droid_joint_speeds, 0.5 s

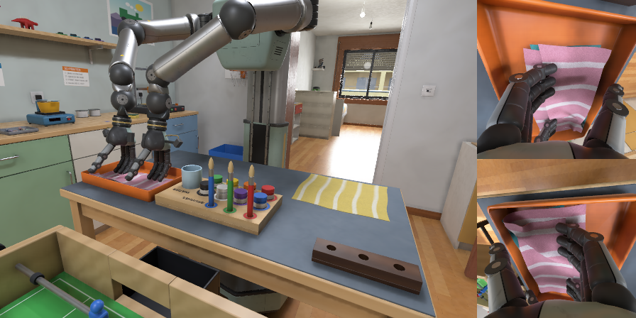R joints 82 20 -123 74 -45 -7 -43, 615 -144 27, 21 4 -98, -97 -15 -21, 83, tips 0 -94 135, 23 8 146, 0 7 147, -23 8 147. L joints 80 -2 -122 66 -55 -9 -9, 578 -3 28, 21 4 -98, 96 17 21, 84, tips 0 93 135, 23 -8 147, 0 -8 146, -23 -8 147. Torso joints 849. Base. Camera 1027 662 318, -77 -56 -29, -59 80 2

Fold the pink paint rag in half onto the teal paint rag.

[0.00, 0.03, 0.00, 0.05, 0.01, -0.03, 0.01, 0.33, 0.000, 0.000, 0.000, 0.000, 0.000, 0.000, 0.000, 0.000, 0.000, 0.000, 0.000, 0.000, 0.00, 0.01, 0.01, 0.05, -0.01, -0.03, 0.03, 0.34, 0.000, 0.000, 0.000, 0.000, 0.000, 0.000, 0.000, 0.000, 0.000, 0.000, 0.000, 0.000, 0.000, 0.000, 0.000, 0.000]
